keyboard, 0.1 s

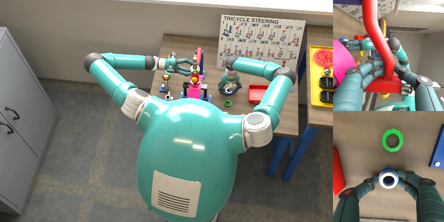R 219 1687 1144, 0 100 0, -100 0 2, 36, tips 0 -28 145, 12 25 146, -12 24 146. L 40 1473 1144, 99 1 -16, 1 -100 0, 19, tips 0 18 144, 12 -19 146, -12 -17 145. Base. Camera 1704, -6 85 52, 100 7 0

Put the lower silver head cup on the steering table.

R> z5 thumb 0 -2 0 index 0 2 0 middle 0 2 0 L> r13 x15
